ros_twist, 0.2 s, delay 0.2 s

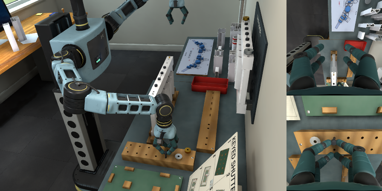R 523 -331 59, 0 0 -100, -100 -1 0, 9, tips 18 -14 130, 19 11 131, -19 6 128, -19 -8 129. L 438 384 350, 1 0 -100, 100 1 1, 50, tips 18 33 131, 19 -33 131, -19 -33 131, -19 33 131. Base. Camera 733 -1052 834, -30 77 -56, 95 30 -10

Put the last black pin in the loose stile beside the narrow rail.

right_twist: {linear: {x: 0.000, y: -0.001, z: 0.138}, angular: {x: 0.00, y: 0.00, z: 0.00}}
right_gripper: {position: 0.000}
right_thumb: {thumb_x: 0.000, thumb_y: 0.006, thumb_z: -0.004}
right_index: {index_x: 0.000, index_y: 0.000, index_z: 0.000}
right_middle: {middle_x: 0.000, middle_y: 0.000, middle_z: 0.000}
right_ring: {ring_x: 0.000, ring_y: 0.000, ring_z: 0.000}
left_twist: {linear: {x: 0.000, y: 0.000, z: 0.000}, angular: {x: 0.00, y: 0.00, z: 0.00}}
left_gripper: {position: 0.049}
left_thumb: {thumb_x: 0.000, thumb_y: 0.000, thumb_z: 0.000}
left_index: {index_x: 0.000, index_y: 0.000, index_z: 0.000}
left_middle: {middle_x: 0.000, middle_y: 0.000, middle_z: 0.000}
left_ring: {ring_x: 0.000, ring_y: 0.000, ring_z: 0.000}
cmd_vel: {linear: {x: 0.000, y: 0.000}, angular: {z: 0.00}}
